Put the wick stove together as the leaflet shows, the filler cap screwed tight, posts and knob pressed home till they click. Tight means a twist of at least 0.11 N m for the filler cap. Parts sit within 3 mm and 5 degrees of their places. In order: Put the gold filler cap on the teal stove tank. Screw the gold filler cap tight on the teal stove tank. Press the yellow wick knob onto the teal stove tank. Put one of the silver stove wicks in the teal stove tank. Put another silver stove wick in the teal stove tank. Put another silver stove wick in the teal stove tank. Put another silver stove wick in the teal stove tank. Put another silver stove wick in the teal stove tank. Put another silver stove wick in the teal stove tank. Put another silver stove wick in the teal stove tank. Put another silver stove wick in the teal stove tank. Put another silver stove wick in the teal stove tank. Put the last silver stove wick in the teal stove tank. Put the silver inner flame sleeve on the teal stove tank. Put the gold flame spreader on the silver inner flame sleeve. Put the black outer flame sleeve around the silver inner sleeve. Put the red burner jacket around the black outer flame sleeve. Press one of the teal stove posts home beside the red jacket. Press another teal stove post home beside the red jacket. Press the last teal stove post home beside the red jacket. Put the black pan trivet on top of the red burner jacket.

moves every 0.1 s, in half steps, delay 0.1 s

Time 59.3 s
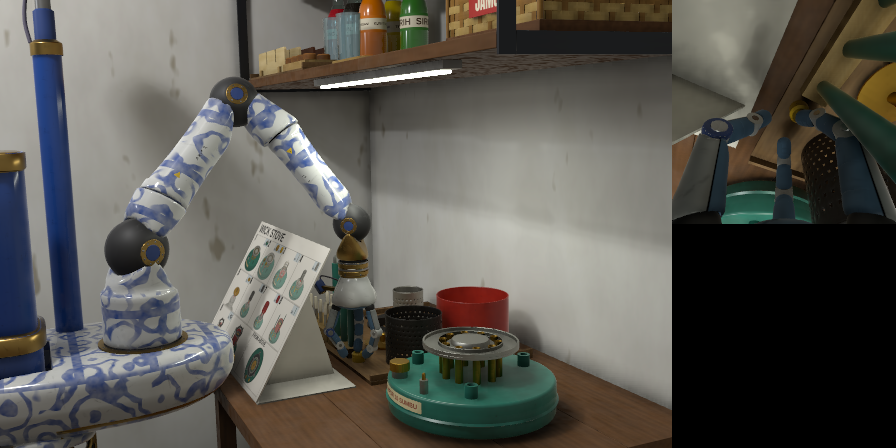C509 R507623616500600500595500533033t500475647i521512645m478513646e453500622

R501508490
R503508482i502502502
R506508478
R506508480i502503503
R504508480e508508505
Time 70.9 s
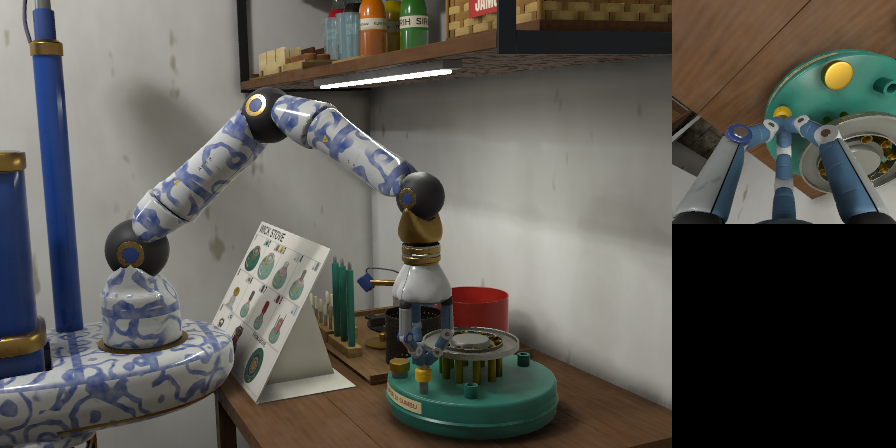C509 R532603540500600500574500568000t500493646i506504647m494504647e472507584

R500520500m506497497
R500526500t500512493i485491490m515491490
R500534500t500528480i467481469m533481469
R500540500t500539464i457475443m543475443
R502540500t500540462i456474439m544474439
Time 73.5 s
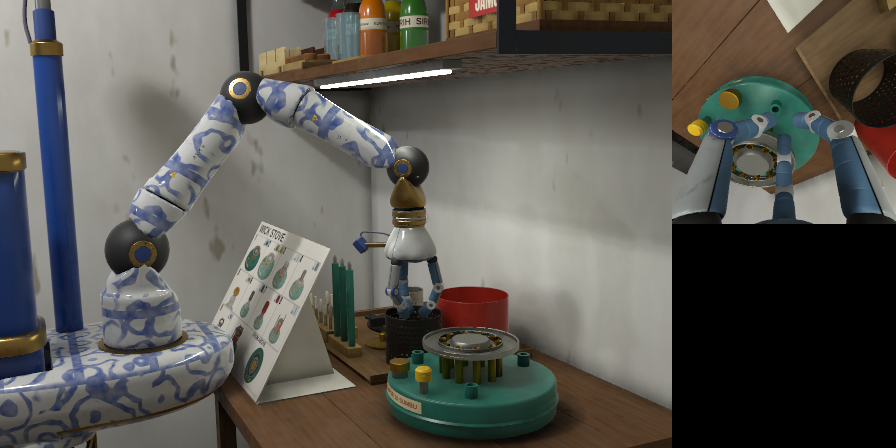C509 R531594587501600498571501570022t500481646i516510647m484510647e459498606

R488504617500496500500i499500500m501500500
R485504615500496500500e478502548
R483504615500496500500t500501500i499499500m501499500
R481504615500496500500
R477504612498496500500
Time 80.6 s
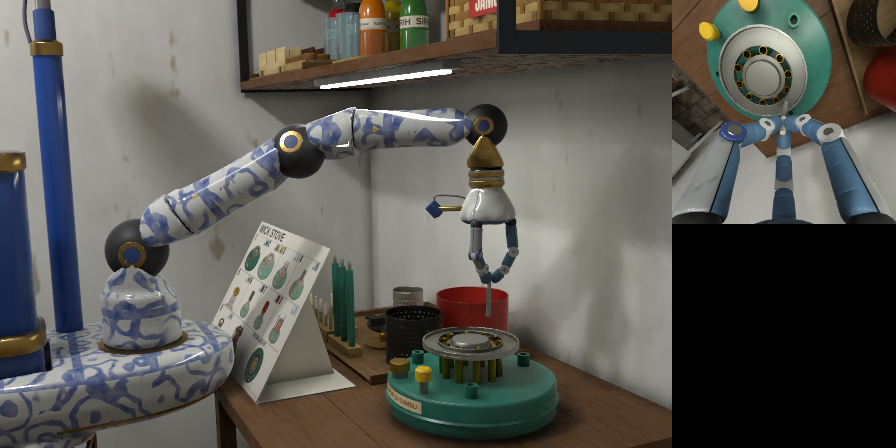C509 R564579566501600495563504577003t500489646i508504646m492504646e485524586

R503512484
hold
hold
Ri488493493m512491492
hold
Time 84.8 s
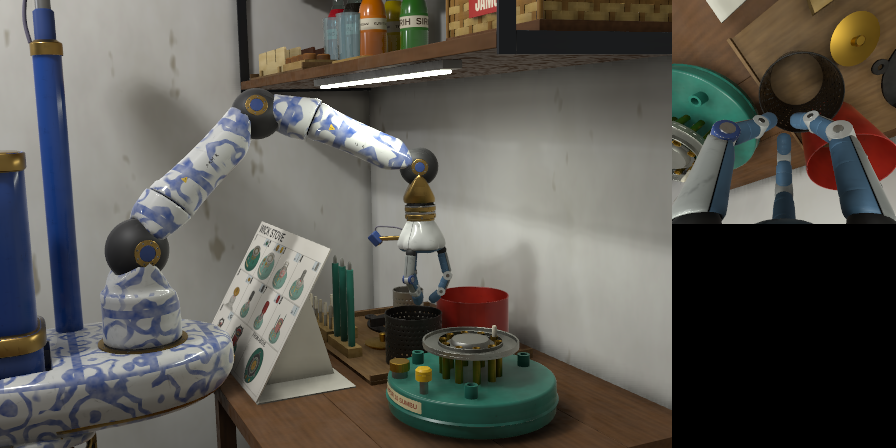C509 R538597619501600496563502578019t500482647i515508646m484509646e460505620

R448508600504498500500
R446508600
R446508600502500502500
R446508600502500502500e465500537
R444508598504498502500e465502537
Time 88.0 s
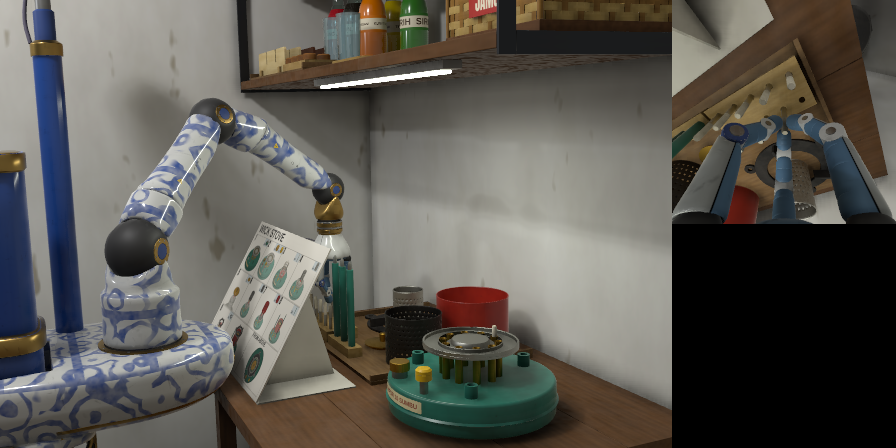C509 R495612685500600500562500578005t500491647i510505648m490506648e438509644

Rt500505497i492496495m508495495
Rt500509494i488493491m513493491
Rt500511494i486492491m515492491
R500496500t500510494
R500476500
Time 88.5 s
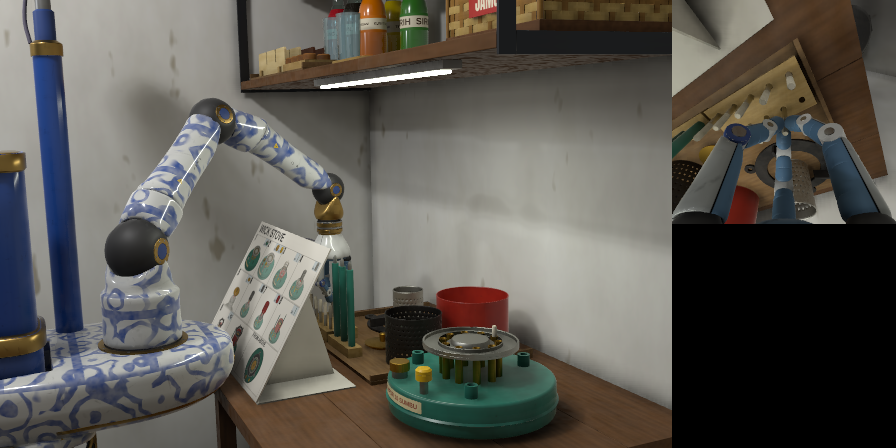C509 R495612685500600500562500578002t500492646i509505646m491505647e438509644

R504452498
R523438490
R546440478500498502500
R569450462500496502500
R583460447500496500500
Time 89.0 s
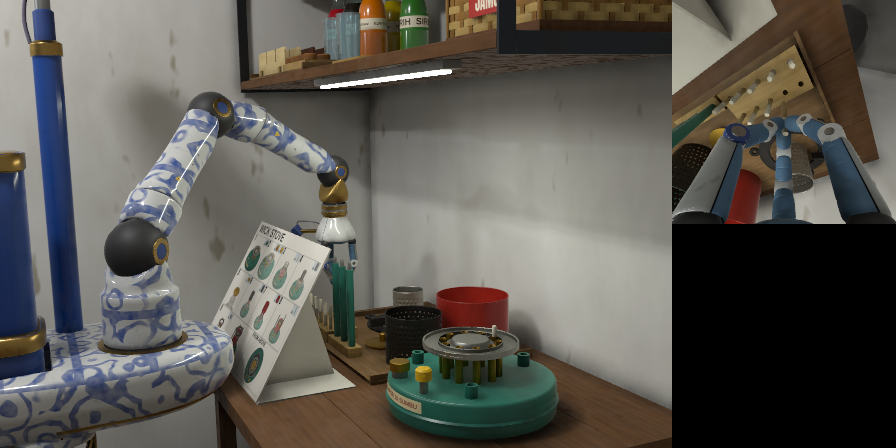C509 R501600682500600500561500579002t500492646i509505646m491505647e441506639

R584466435500494500500
R580470428500494500500
R575474422500494500500e540504475
R571476418498494500500
R567476415500492500500
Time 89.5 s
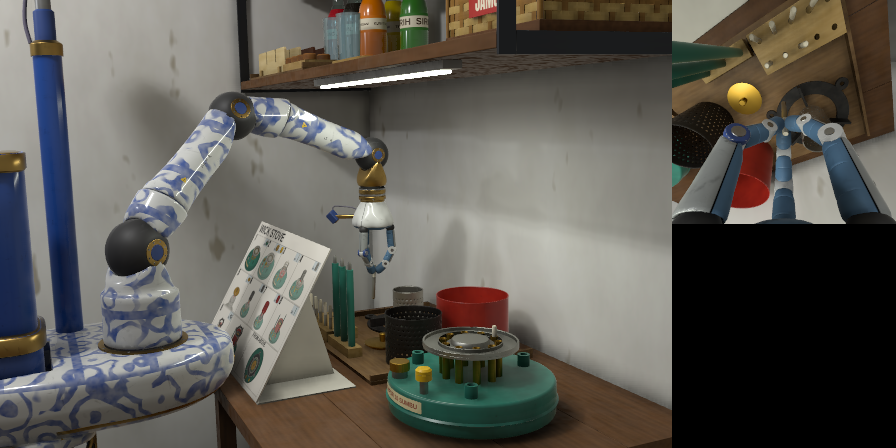C509 R523591664499600500557500582002t500492646i509505646m491505647e452507632

R564478409500492498500
R558480406500492498500
R554480406498492500500
R552480404498492500500
R550482402500490500500
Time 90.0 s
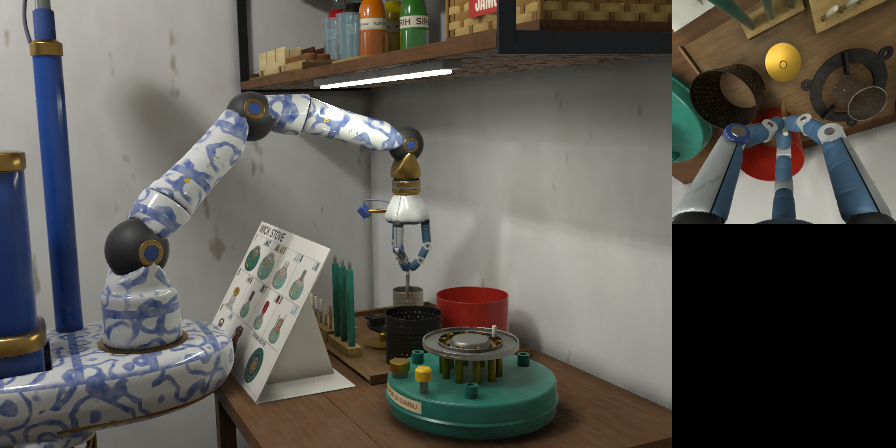C509 R539586640499600500551501586002t500492646i509505646m491505647e462507622

R544482399500490500500e531508460
R543484397500492498500e529510462
R539484397498492498500
R537484397498492500500
R533484394500494500500i486493492m515493491
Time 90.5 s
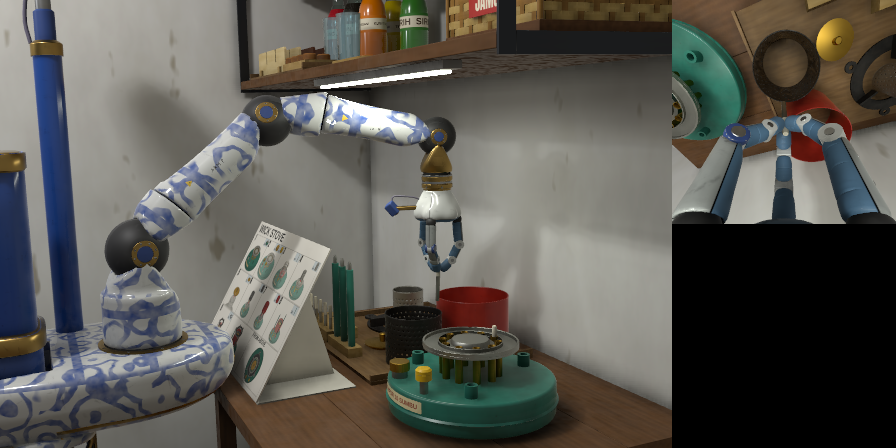C509 R550581614500600500543500590002t500492646i509505646m491505647e471510610

R531486392500494500500
R527486394500494498500
R523488394498494500500
R519490391498496500500
R517496393
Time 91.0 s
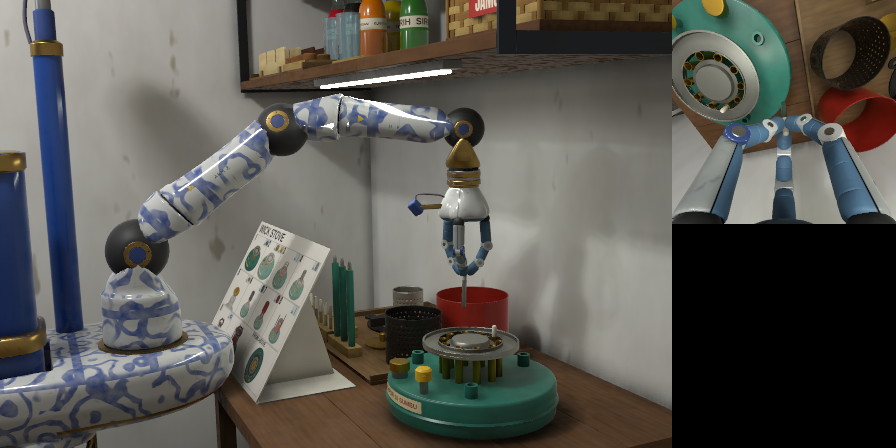C509 R558578586499600500538500592002t500492646i509505646m491505647e479515595

R511508417500498498500
R506520446
R502516476
hold
hold
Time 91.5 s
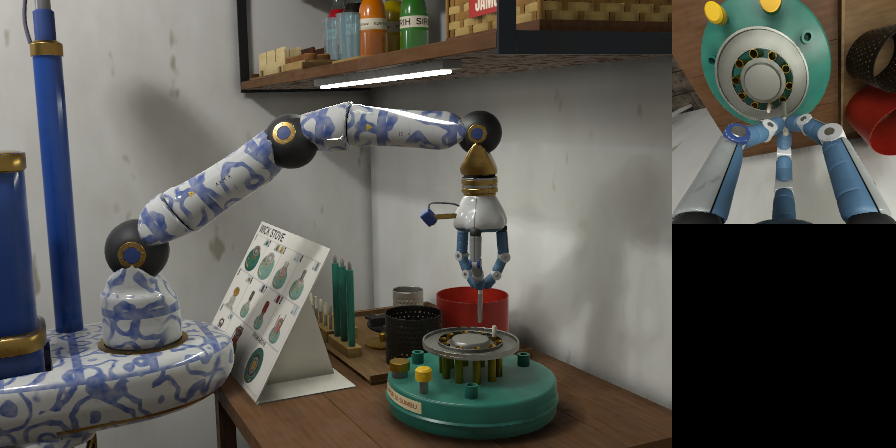C509 R560580570500600500537500593002t500492646i509505646m491505647e481518588

hold
R500500500
R500502500
R500512498502500498500
R500522498504500496500
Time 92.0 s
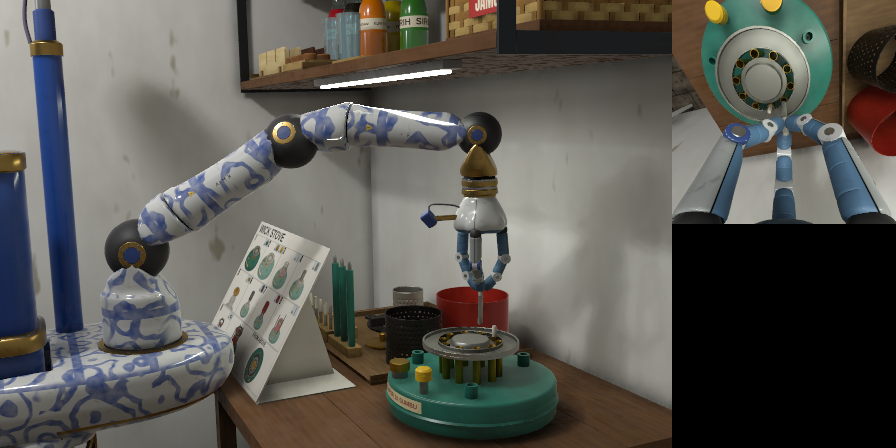C509 R560582570501600501537499593002t500492646i509505646m491505647e481518588

R500524498504500496500
R500520500
R500522500
R498528500
R498538500e503504512
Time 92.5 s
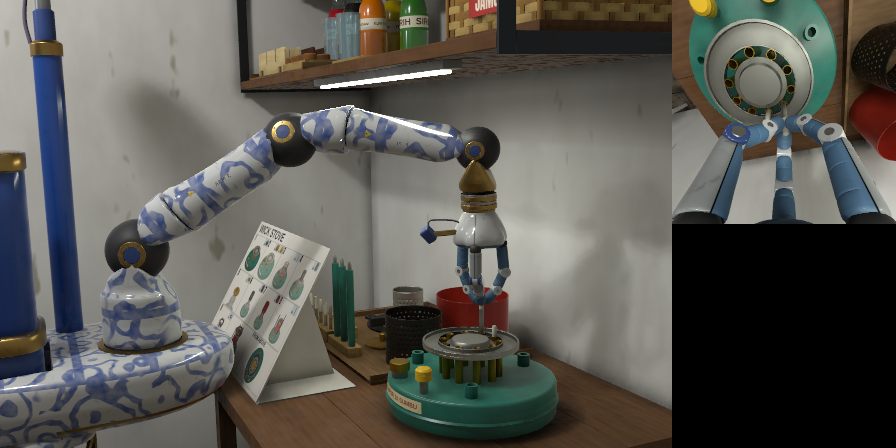C509 R560588569502600503537497593002t500492646i509505646m491505647e481518588

R498544498
R500548498
R498546498
R498528500i485494492m516494491
R500510500
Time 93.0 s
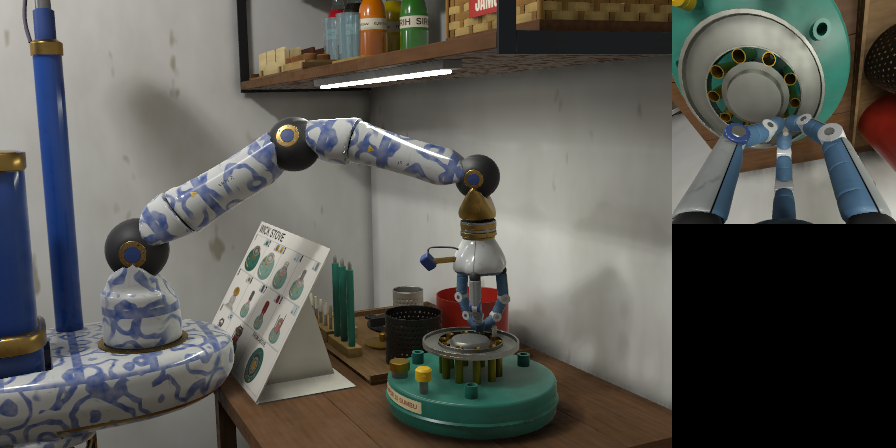C509 R560599569502600503537497593002t500492646i509505646m492505646e482520589

hold
hold
R500500500t500504498i492496496m508497496
R500498500t500499500i499500500m500499500
Ri501500500m499500500
Rt500499500i501501500m499501500
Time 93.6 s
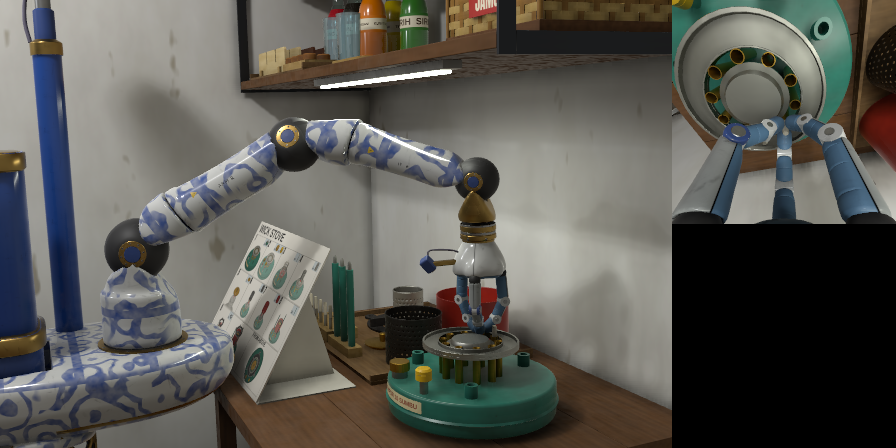C509 R560599569502600503537497593005t500491646i510505647m491505647e482520589

Rt500499499i502501499m499501499
Rt500498499i502502499m498502499
Rt500493500i505504500m494503500
R500496500t500493501i504503500m495503500
R500476500t500494501
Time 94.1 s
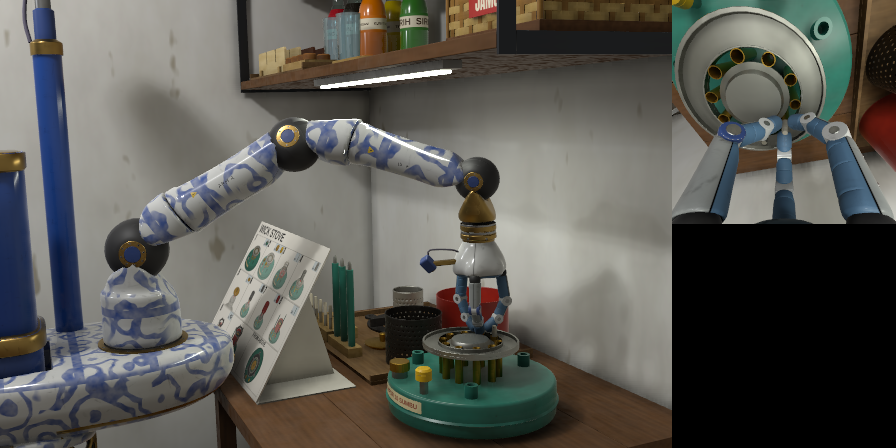C509 R560599569502600503537497593013t500487645i514508646m487508646e482520589

R495458508t500495501
R485464541
R472484576500502500500t500499500
R464498597500504500500
R462506601502506500500t500501500
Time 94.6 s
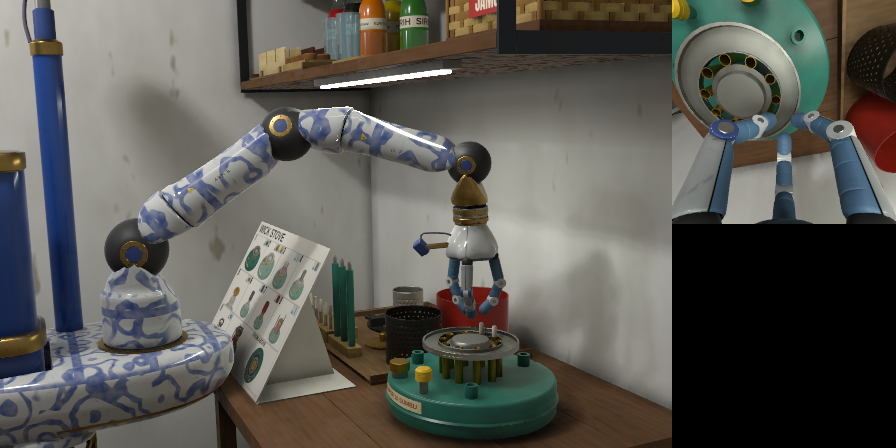C509 R556593580503600502538497592020t500481646i515509646m484509646e476512597

R460510601502506502500e465474557
R460512601502506502500
R459510603502508502500
R458510601502508502500
R456510601502508502500
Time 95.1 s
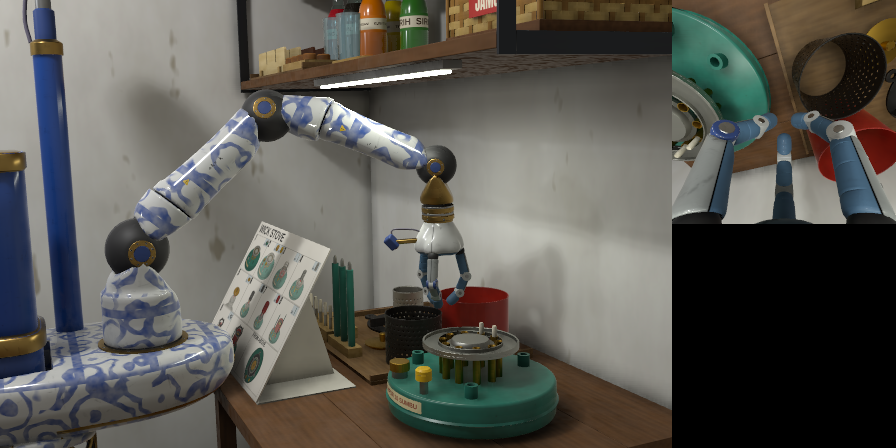C509 R545595607502600503544496590020t500482646i515509646m484509646e466505610

R454510599502510502500
R452508598502510502500
R452510596502508502500e466494543
R450510596502508502500
R448508596502510502500
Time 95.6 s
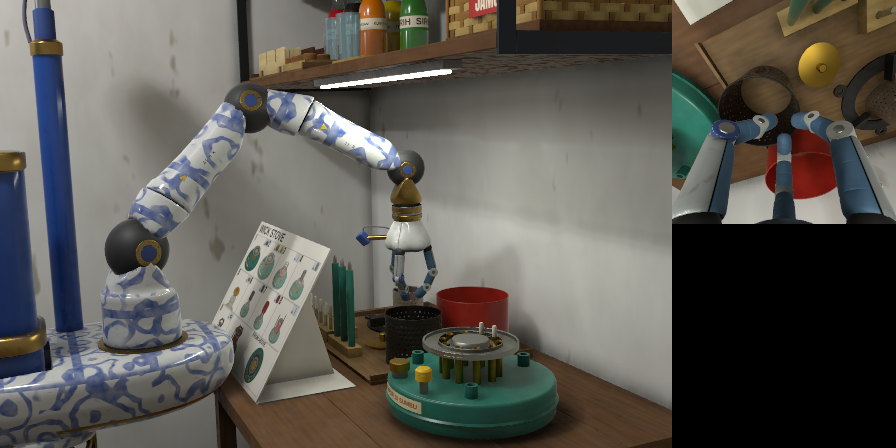C509 R532598632501600504551496586020t500482646i515509646m484509646e457503621

R444506596502510502500
R442506594502510502500
R440506593502508502500
R439506589502508502500
R435504587502508502500e461502533
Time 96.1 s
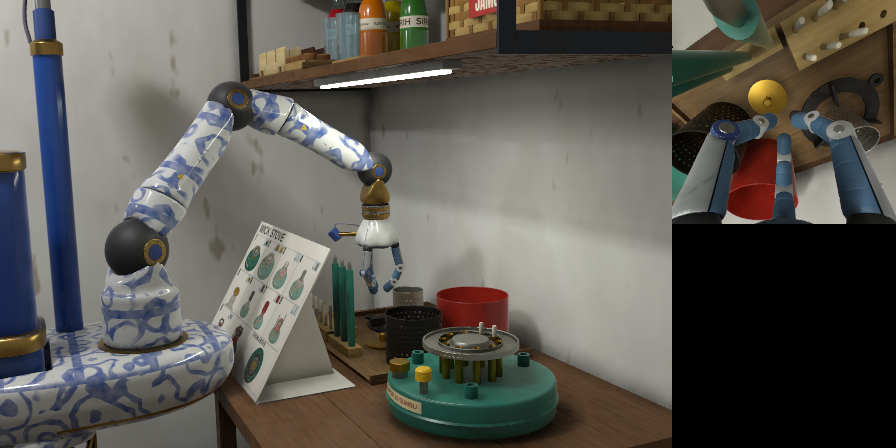C509 R517600657500600505558496581020t500482646i515509646m484509646e447501630

R431504585502508502500e459502533
R427504584502508502500e460500529
R425504580502506502500e462500525
R422506576502504502500e460500523
R418508568500504502500
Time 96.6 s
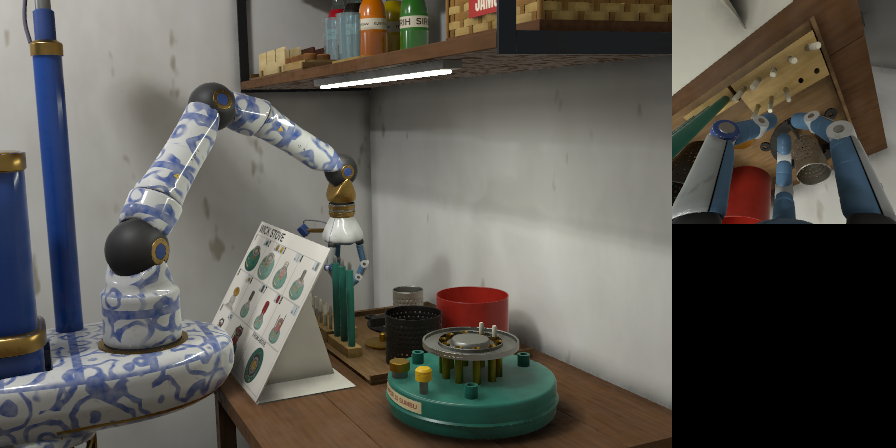C509 R498601679499600506564496577020t500482646i515509646m484509646e436502637

R426514552
R441518537
R468512519502500500500
R490504505
hold
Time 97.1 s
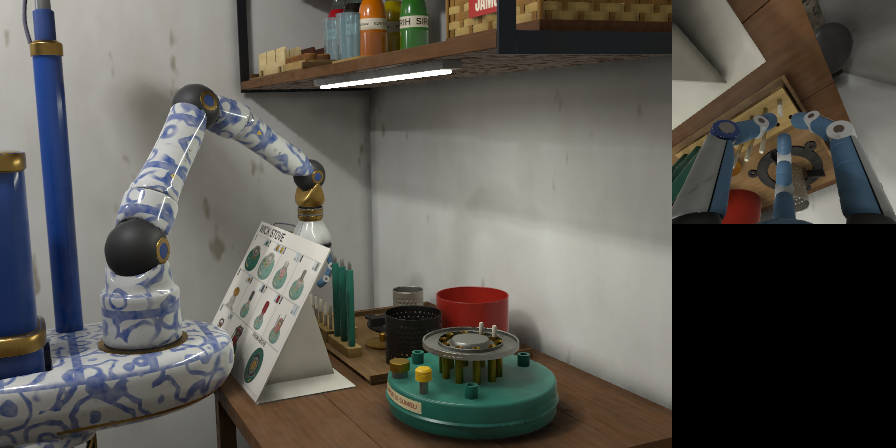C509 R483605689499600506565497576020t500482646i515509646m484509646e430501640

hold
R498518498
R498538496t500503499i496497498m504497498
R498540496t500500501i500499500m500499500
R500532498500502500500t500500501m500500501
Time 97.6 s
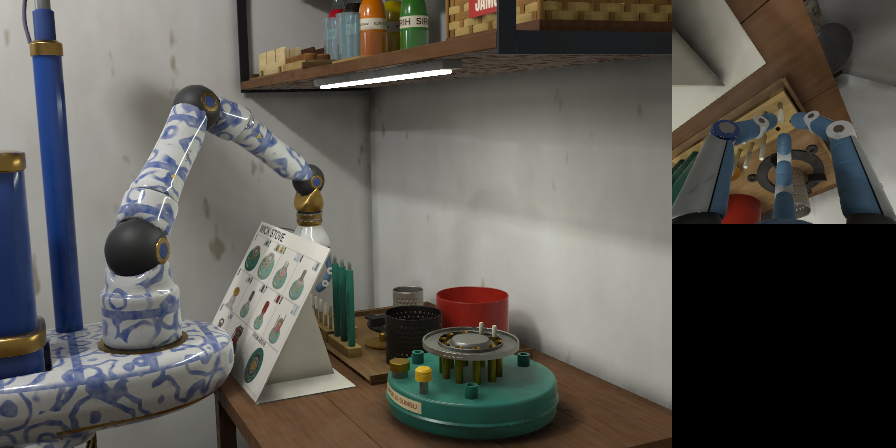C509 R483610689499600506565496576016t500484646i514508646m486508645e432503641

R500516498
R500506498500500500500
hold
hold
Rt500504500i498499501m503498500
Rt500506500i496498501m505497500
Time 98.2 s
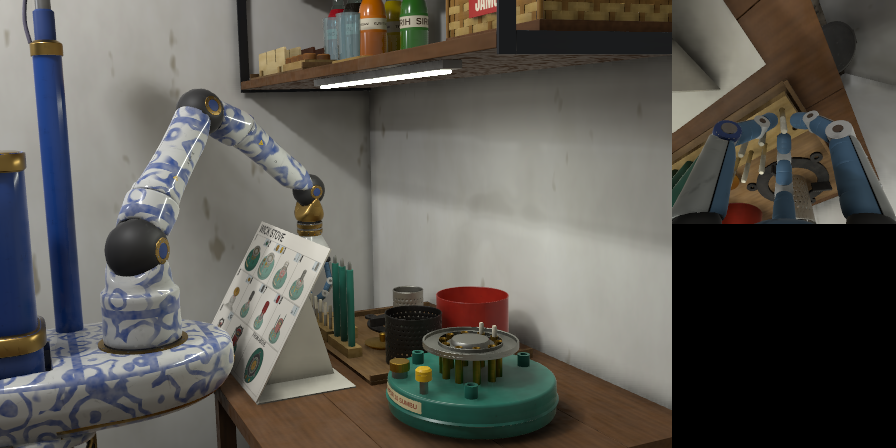C509 R483613688499600506566497575018t500483647i515508646m485509647e432504642

Rt500506500i495498500
Rt500506499i494497499m505497499
Rt500506499i494497499m505497499
Rt500506500i495497500m505497500
Rt500503498i495497497m505497497
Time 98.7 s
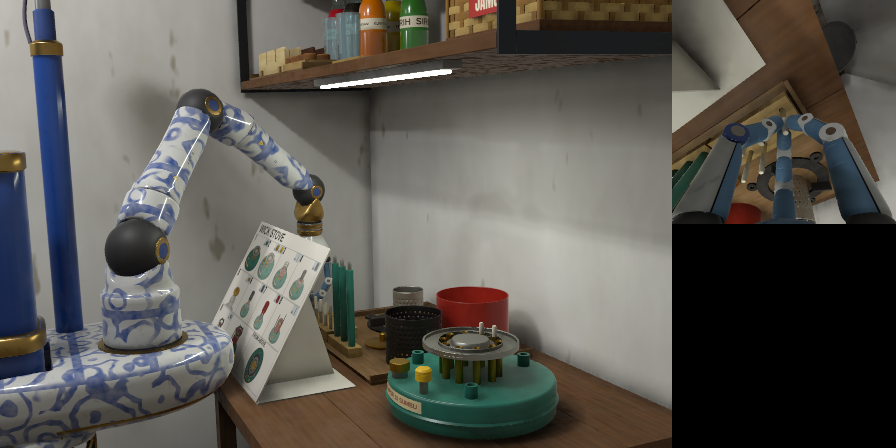C509 R483613688499600506566497575005t500491647i510506647m490506647e432504642

Rt500507495i490494493m510494493
R500496500t500510493i486492490m514492490
R500474500
R502450500
R514430499500502500500
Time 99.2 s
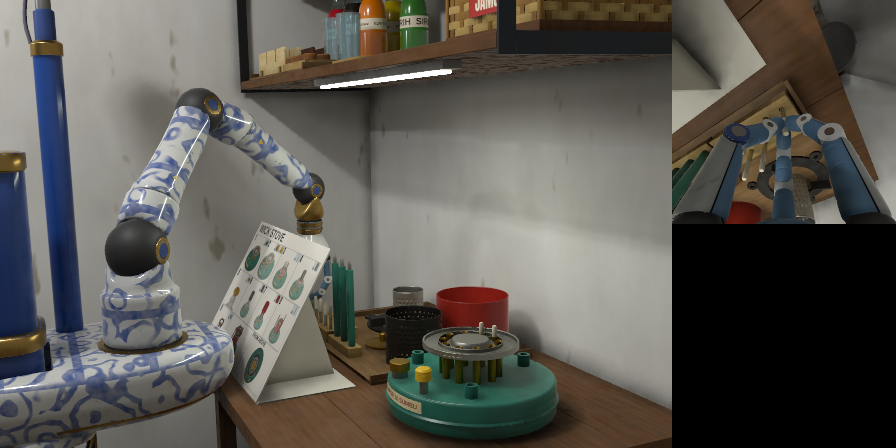C509 R483609688499600506565497576002t500492646i509505646m491505646e431502640

R528424496500504500500
R557432485500508500500
R583446469500514500500e530508496
R596462454498520502500e540512497
R593472441498522500500e545512494
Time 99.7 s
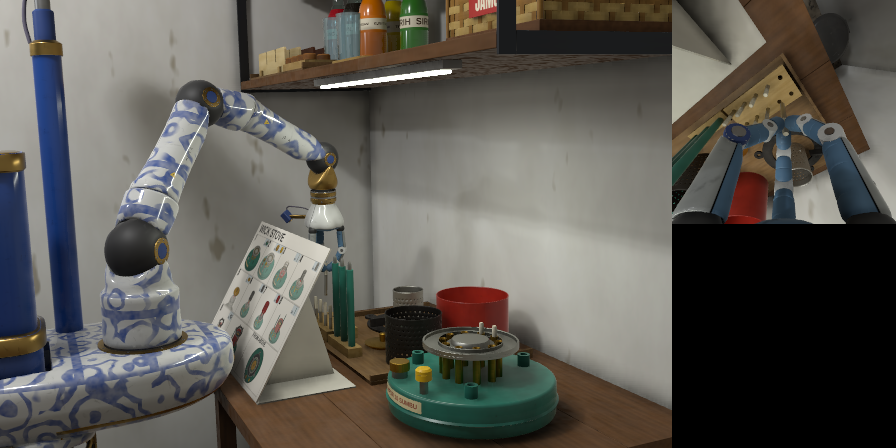C509 R497592684499600506571497570002t500492646i509505646m491505646e437501637

R588480429500524500500e543510485
R583484422500526500500e541510483
R579486418500528500500
R575488412498530498500
R570488407498530498500
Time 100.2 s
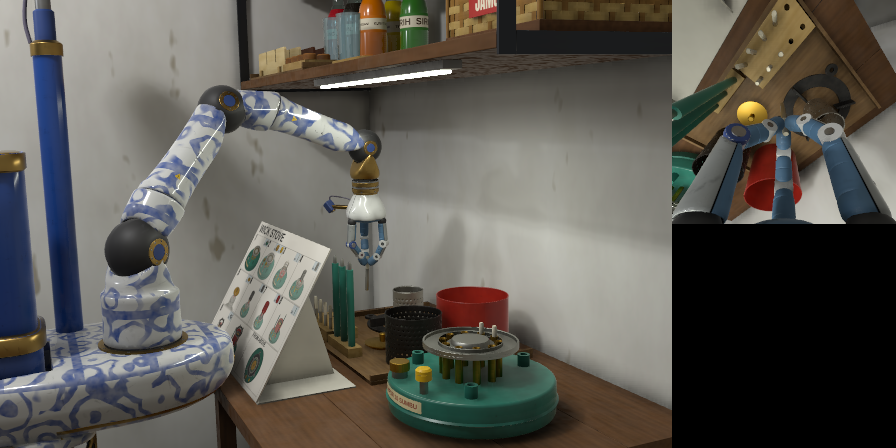C509 R519587665500600506586497551002t500492646i509505646m491505646e448503632

R564490407498532500500
R560490405500532500500
R558488402500532500500t500509495i486494492m514494492
R554488400500534498500e534510477
R552490398498534498500
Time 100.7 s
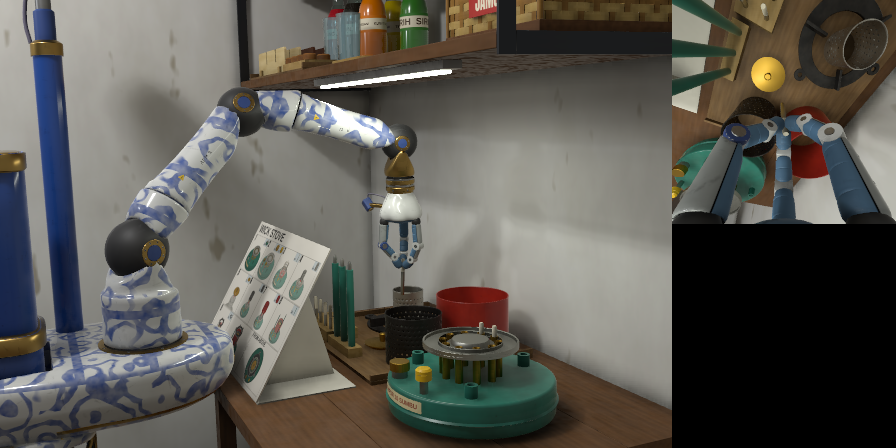C509 R536584640501600505597498524002t500492646i509505646m491505646e458505625

R549488398498534500500
R549486396500532500500
R545488395500532498500
R541488395500532498500
R539486393500530498500
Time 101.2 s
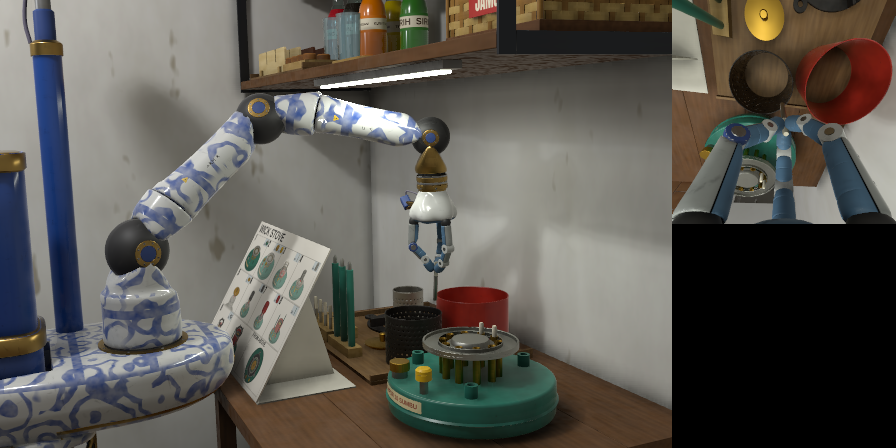C509 R549582613503600504600497494002t500492646i509505646m491505646e468509615

R539486391500528500500
R535486392500526500500
R531488392500526498500e538528449
R529486390500524498500
R529486390500520498500
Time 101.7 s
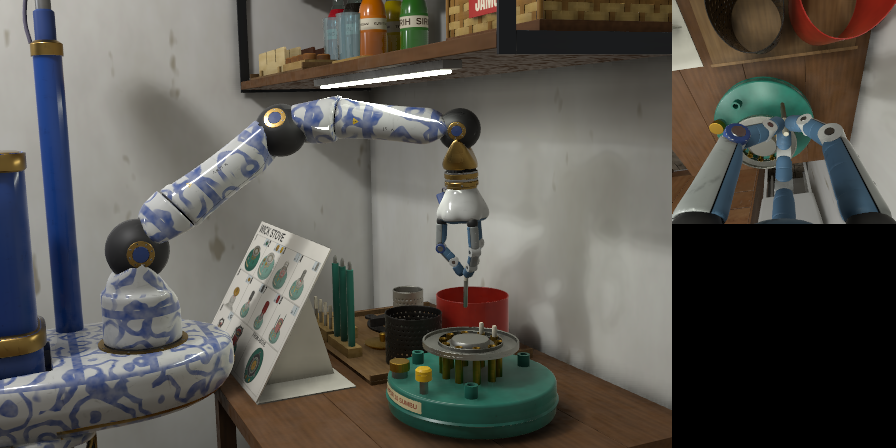C509 R559578584504600504595497469002t500492646i509505646m491505646e478516600

R527488388500516500500
R521494393500512500500
R515516419
R508532450498502498500
R504526478
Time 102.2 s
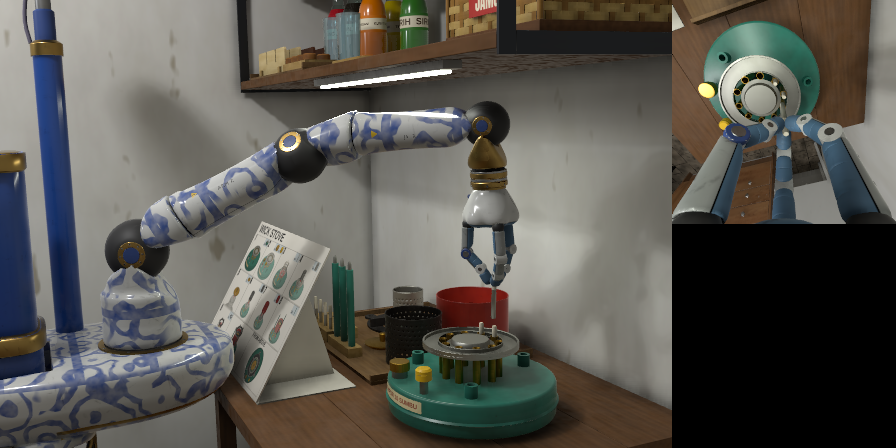C509 R564578559504600504591497459002t500492646i509505646m491505646e485526583

hold
R500500498500500500500
Ri485495491m514493491
hold
R500502500
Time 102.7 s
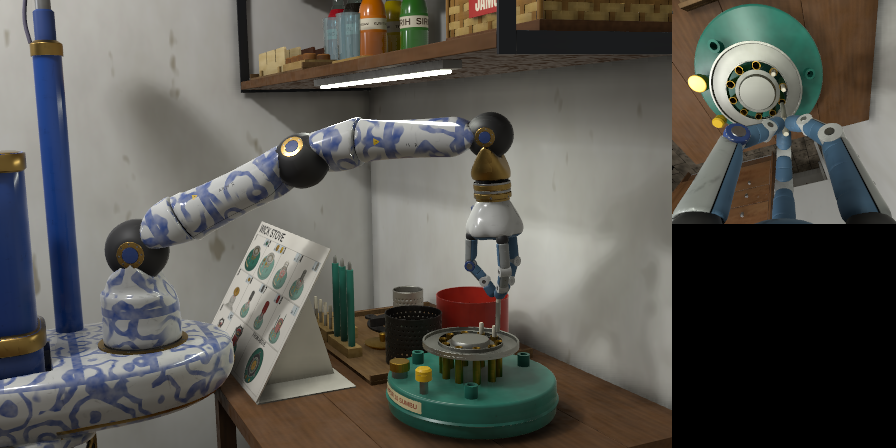C509 R565581557505600503591497459002t500492646i509505646m491505646e486527582

R500510498498500500500
R500520498496500498500
R500522498
R500520500
R500524500
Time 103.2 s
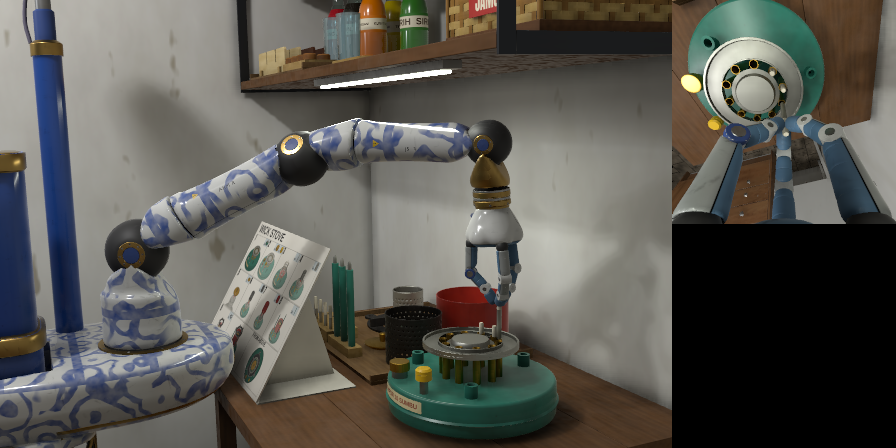C509 R565585557506600501591495459002t500492646i508505646m491505646e485526585

R500528502
R500536502
R498544502
R500548502
R500544502
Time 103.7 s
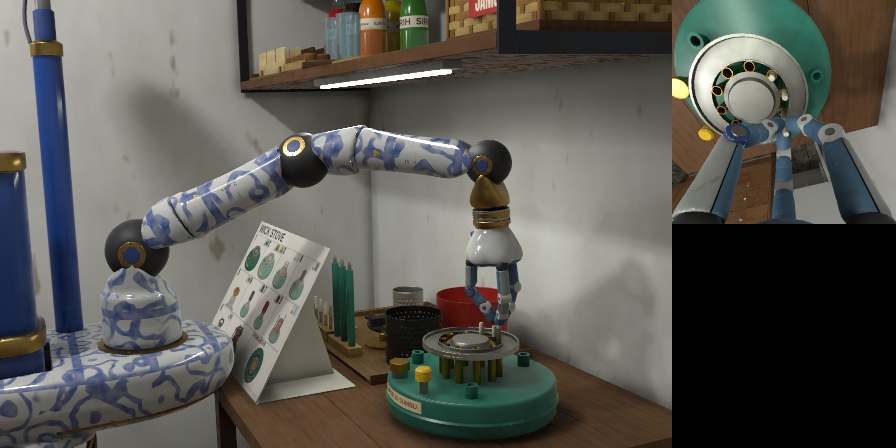C509 R565594557506600501591495459002t500492646i508505646m491505646e486527587

R500528502
Rt500508496i486494491m515494491
hold
hold
hold
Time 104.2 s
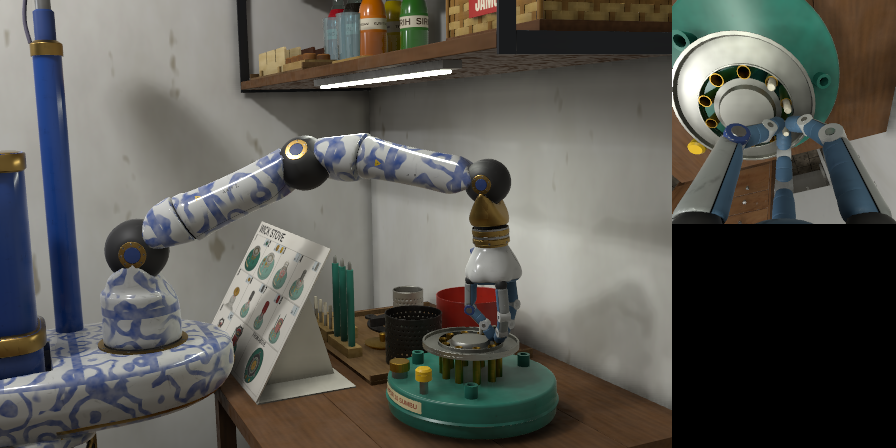C509 R565599557506600501591495459002t500492646i509505646m491505646e487528588

hold
R500498500
hold
R500498500
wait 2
R500498500t500504498i493497496m508497496
R500496500t500499500i499500500m501500500
Ri501500500m499500500
Rt500499500i501501500m499501500
